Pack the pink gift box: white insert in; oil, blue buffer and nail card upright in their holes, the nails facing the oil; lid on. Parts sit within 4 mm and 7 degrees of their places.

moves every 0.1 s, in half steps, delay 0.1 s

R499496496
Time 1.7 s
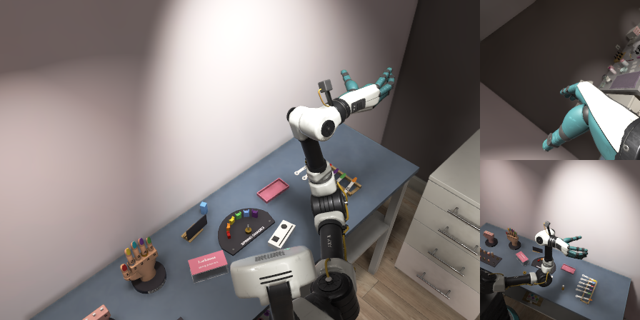C545 R575671502524496597596486476096t515488623i521606624m504606625r487607622l472604602e552755456

Rm500498500
Ri498500500m500481499r500489501l500498501
Ri496500500m500456485r500458494l502476507
Ri495500500m502444462r502436467l506446496
Rm502458456r503449447l507439468
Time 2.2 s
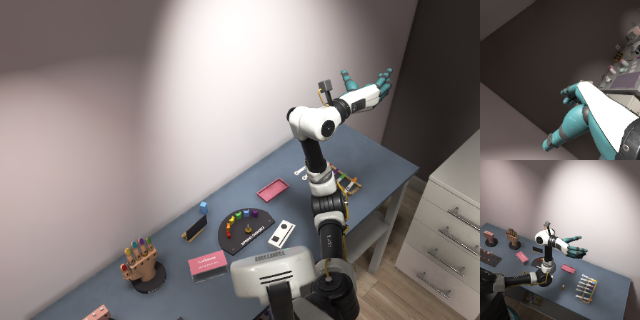C545 R575671502524496597596486476086t515488623i518605624m504573618r487578620l473590608e552755456

Ri498500500m502482468r502476456l504462454
Rl502488463
Rm500499494l500500483
Rm500500496r500501495l501500494
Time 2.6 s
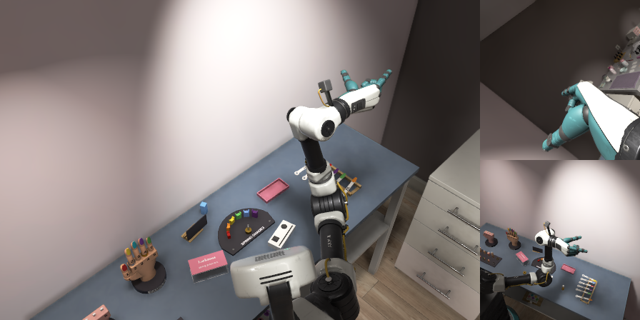C545 R575671502524496597596486476072t515488623i516605624m506544578r490540571l478539563e552755456

R501490494r500500498
R503478493m500500498r500500498e507484495
R503462493501500502500r500500498e509468492
R504446492r500500498e508452490
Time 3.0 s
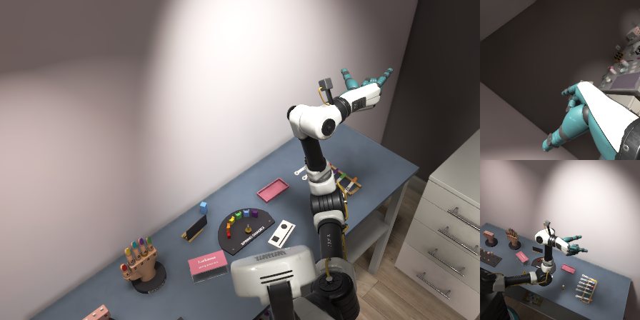C545 R575669502524496597596486476072t515488623i516605624m506544575r490540568l479539560e552754456

R502436492e496446491
R499440496e496448491
R496446498e500452490
R497450499e508456490
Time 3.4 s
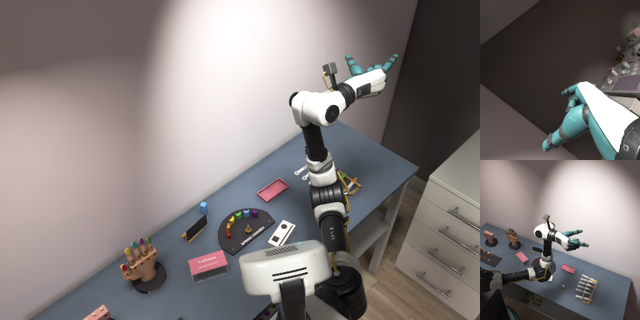C545 R576656501524496597596486475072t515488623i516605624m506544574r490540566l479539559e550740454

R499448498e506454491
R499452498e508458490
R496454498e506458491
R496454498e508458490
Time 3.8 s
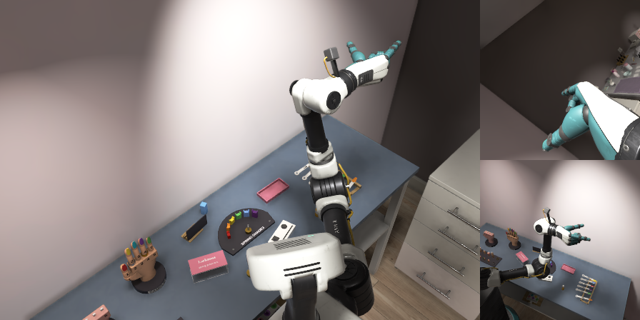C545 R576648502524496597596486476072t515488623i516605624m506544574r490540566l479539559e550733452

R496456498e510460490
R497464499e520468491
R497480499499500498500e519484492
R499492498
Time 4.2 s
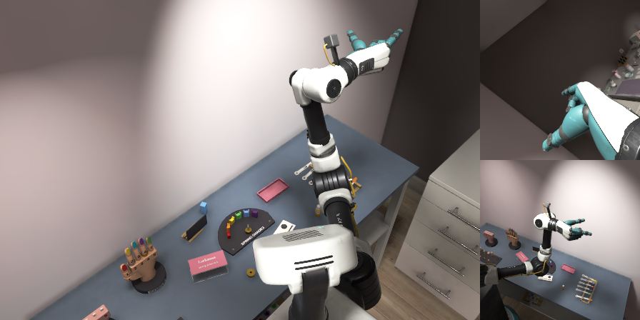C545 R575641502524496597596486476072t515488623i516605624m506544574r490540566l479539559e550725451

hold
hold
hold
hold
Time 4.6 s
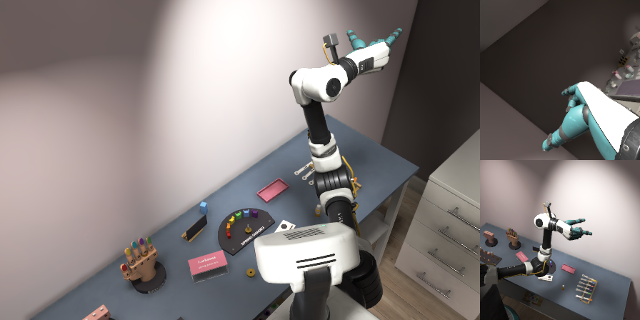C545 R575641503524496597596485476072t515488623i516605624m506544574r490540566l479539559e551724450

hold
R499496496
R499496498499500498500
R500500500495500496500
R498502501490498492500
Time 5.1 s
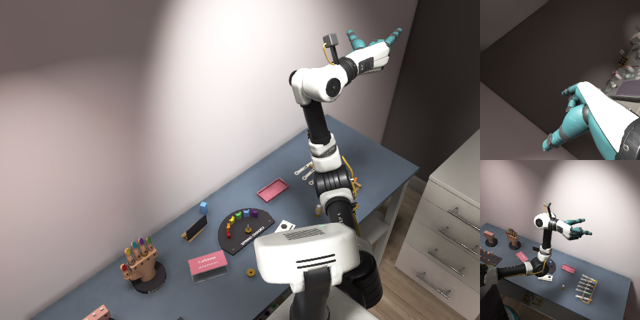C545 R575641503524497597596485476072t515488623i516605624m506544574r490540566l479539559e551724450

R499504503487498492500
R501506504485498489500
R502508506484498487500
R500512507480498485500
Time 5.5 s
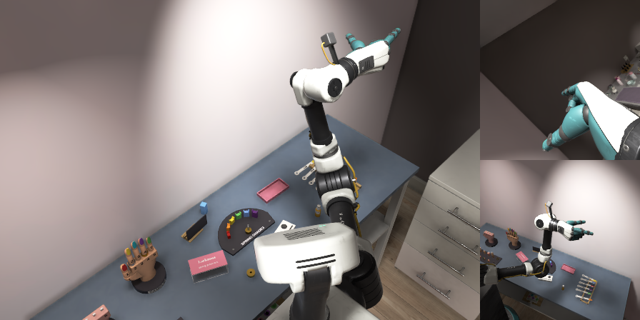C545 R575643504523504597595476479072t515488623i516605624m506544574r490540566l479539559e552725450

R498514508476498483500
R498516511474496479500
R498518511471496476500
R501520512469496475500
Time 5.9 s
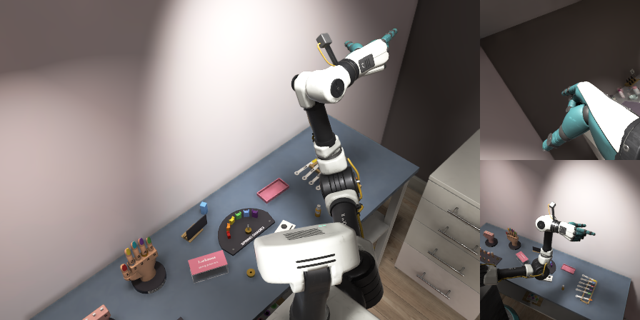C545 R575648507522517596591461486072t515488623i516605624m506544574r490540566l479539559e555726450

R501522512465496473500
R500524510462494470500
R500526510460494467500
R500528510461492464500
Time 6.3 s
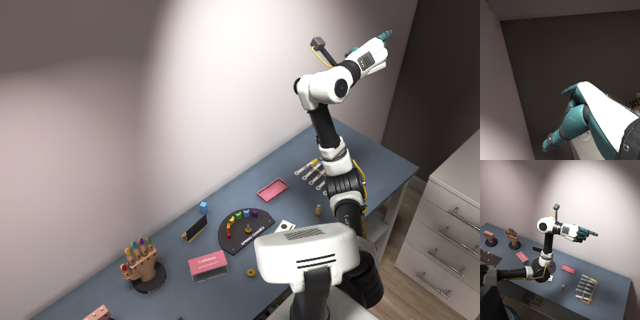C545 R575654510524536590582443501072t515488623i516605624m506544574r490540566l479539559e559727449

R500530510460492462500
R501530509456492460500
R503530508454490458500
R502532506454488454500
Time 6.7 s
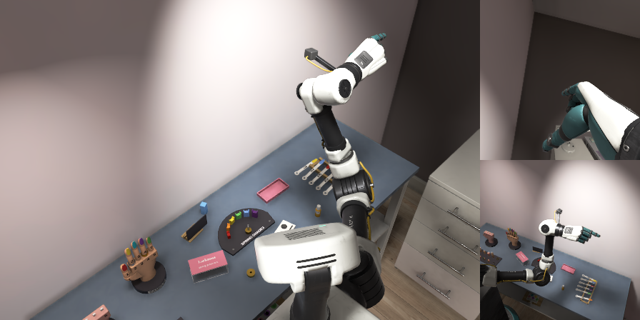C545 R575662512532554578564427524072t515488623i516605624m506544574r490540566l479539559e565728448

R502532503453488452500
R504532502450488449500
R503530501449486447500
R503530501450484445500
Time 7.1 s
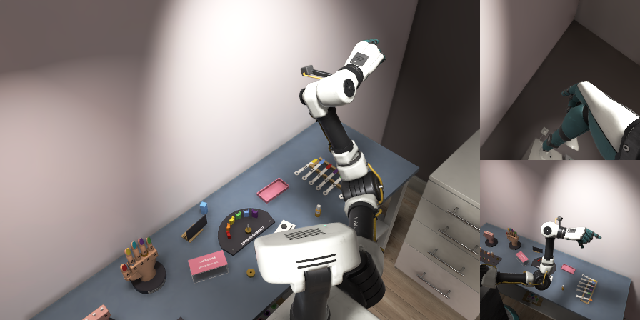C545 R577669513546564562535423554072t515488623i516605624m506544574r490540566l479539559e571728446

R504530499450482445500
R505530497448482441500
R505526497449480440500
R504524495448478439500
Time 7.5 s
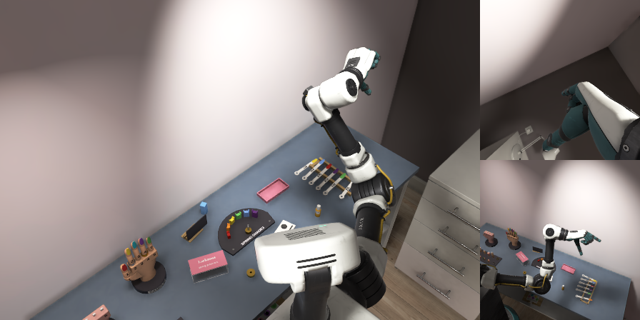C545 R579676512565561545500441581072t515488623i516605624m506544574r490540566l479539559e577727444

R504522495447476437500
R504520495449474436500
R502518496449474436500
R501516497449472436500
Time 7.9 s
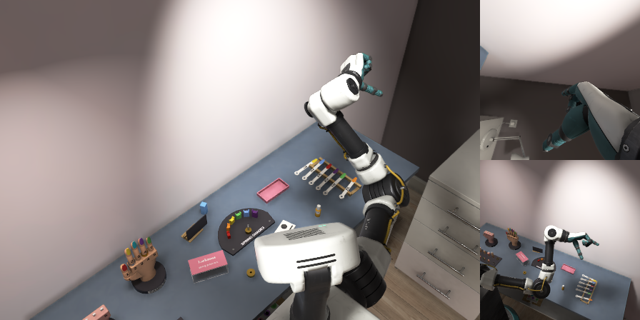C545 R581681512581544538467480592072t515488623i516605624m506544574r490540566l479539559e585725442

R493522500447468437500
R482536502444460436500
R466558507439452440500e530488484
R450582508433444444500e510506493
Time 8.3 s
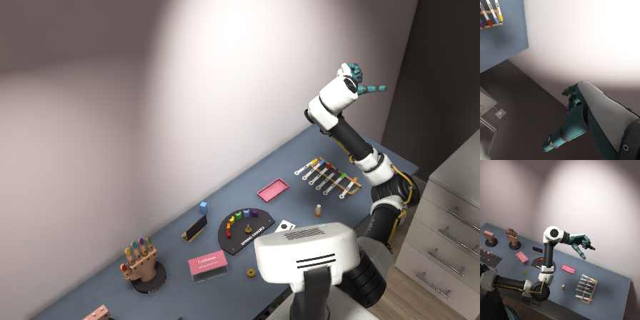C545 R579687513586522546449533579072t515488623i516605624m506544574r490540566l479539559e590723439

R436606510429436449500e498516494
R434622509428434455500e509512492
R439632503431434463500e509510489
R446634496433438473500e513510491
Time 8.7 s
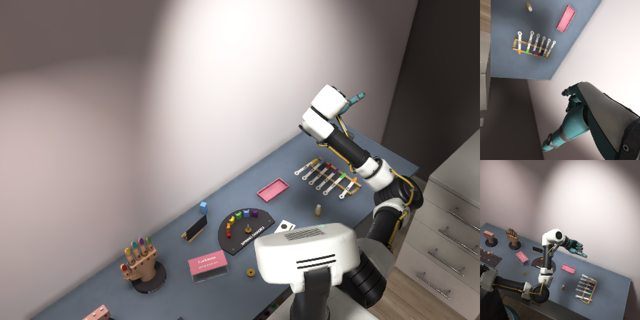C545 R567710515568523570445579527072t515488623i516605624m506544574r490540566l479539559e592725438

R451636485435438479500
R453632474437440485500
R457626462440442490500
R459622451443444495500
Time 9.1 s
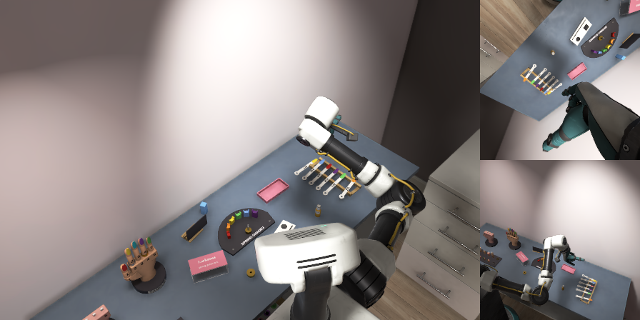C545 R557738512541548577458585469072t515488623i516606624m506544574r490540566l479539559e593728436

R466610443446446499500
R470600436447450505500
R472592432450452508500
R476582429454456510500
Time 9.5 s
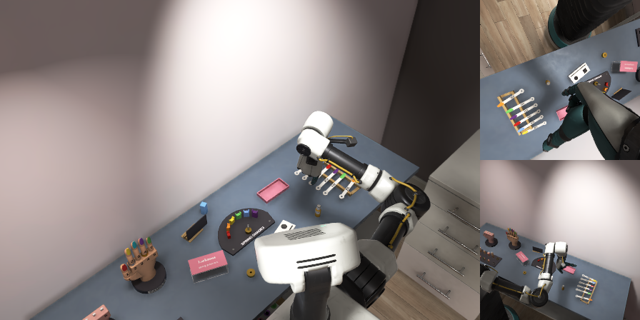C545 R549762501515575565477566429072t515488623i516606624m506544574r490540566l479539559e596729434

R478572425455460512500
R480564424457464515500
R481554426460466516500
R484544431465470517500
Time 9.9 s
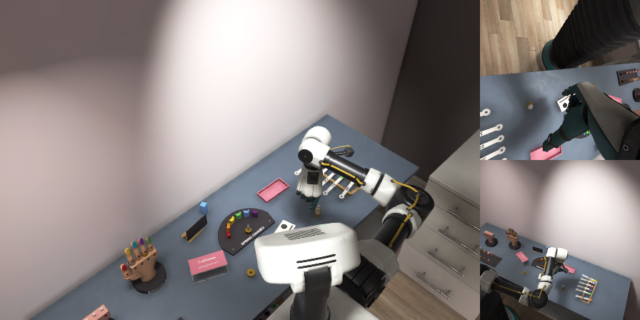C545 R544777486493591541495540409072t515488623i516606624m506544574r490540566l479539559e598729432

R485538433465474517500
R487530436468478517500
R488524440471480518500
R491518445475482517500
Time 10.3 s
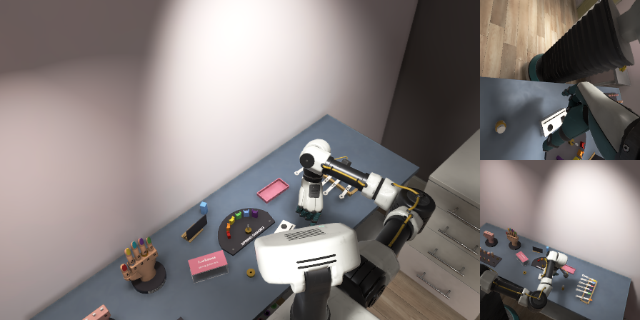C545 R540785472477596517509519402072t515488623i516606624m506544574r490540566l479539559e600730431

R492514452479486515500
R492510457480488514500
R491508462484490511500
R494504470488492511500
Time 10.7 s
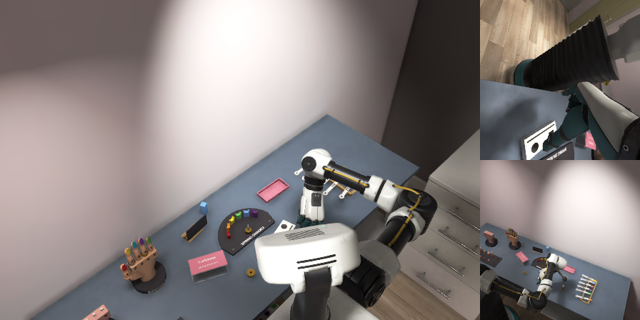C545 R538788462466594500517506402072t515488623i516606624m506544574r490540566l479539559e601730430

R495502475490494510500
R496500481492496506500
R498498487495498503500
hold
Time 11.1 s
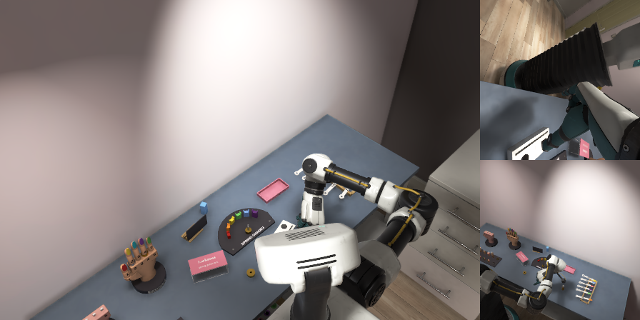C545 R537789457461592492520500402072t515488623i516606624m506544574r490540566l479539559e601730430

hold
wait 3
R498496497
hold
R498494497
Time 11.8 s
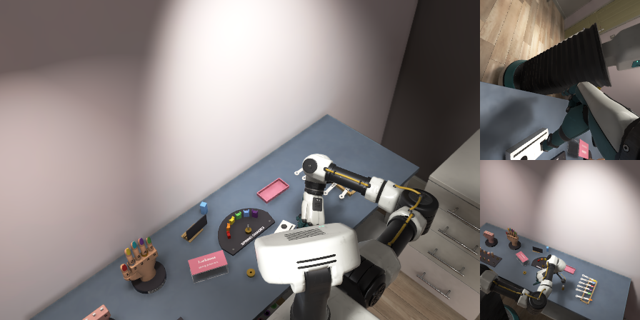C545 R537789457461592492520500402072t515488623i516606624m506544574r490540566l479539559e602729430

hold
hold
hold
B499499501
B497497505
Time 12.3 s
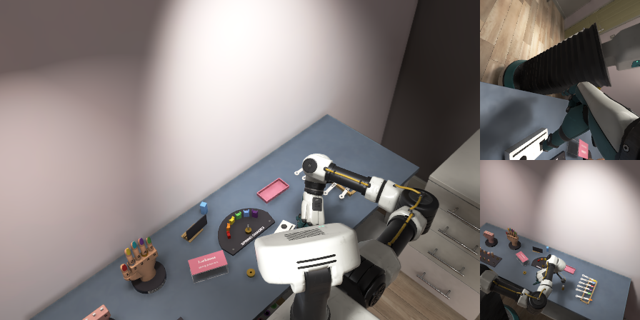C545 R537789457461592492521500402072t515488623i516606624m506544574r490540566l479539559e602729430

R501498497 B495493510
B492489516
R502498499498500501500 B489486522
B486483527
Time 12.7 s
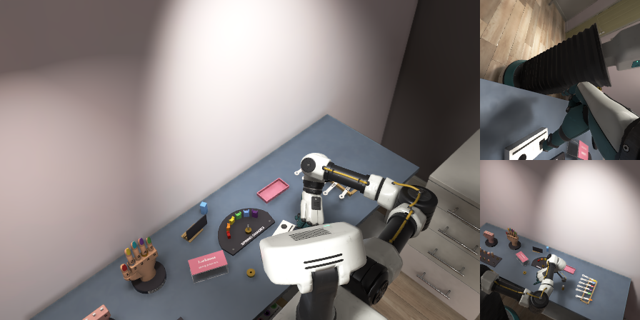C545 R536789458461592490524500403072t515488623i516606624m506544574r490540566l479539559e602729432

B484479531
B482476535
B481474539
B479471543
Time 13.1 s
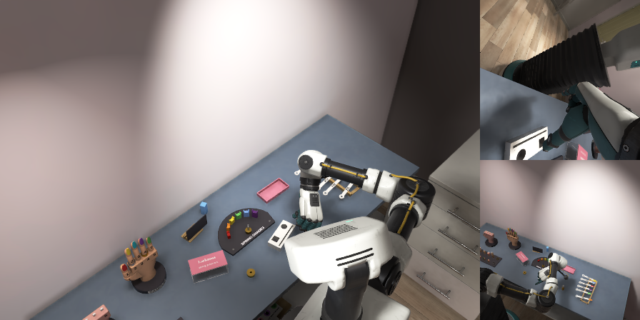C545 R536789461462591486534500406072t515488623i516606624m506544574r490540566l479539559e603729441

B477469546
B476468548
B475467550
B474465552
